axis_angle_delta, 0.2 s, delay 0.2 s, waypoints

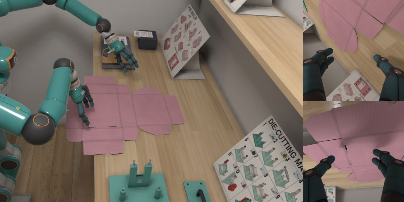R 459 -68 882, 37 -1 -93, 8 100 2, 92, tips 0 -55 145, 12 55 147, -12 54 146. L 656 224 919, 55 -44 -71, -28 71 -65, 99, tips 0 59 145, 12 -57 147, -12 -57 146. Base. Camera 470 -1025 1723, 20 76 -62, 98 -15 13

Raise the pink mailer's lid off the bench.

right position: -4.0 4.8 -1.5; rotation: 0.55 0.82 -0.16 0.5; gripper: 9.3; thumb: 0.0 0.0 0.0; index: 0.0 0.0 -0.1; middle: 0.0 0.0 0.0
left position: 1.4 -0.9 1.0; rotation: -0.98 -0.16 0.15 17.0; gripper: 10.0; thumb: 0.0 0.0 0.0; index: 0.0 0.0 0.0; middle: 0.0 0.0 0.0
base: 0.0 0.0 0.0
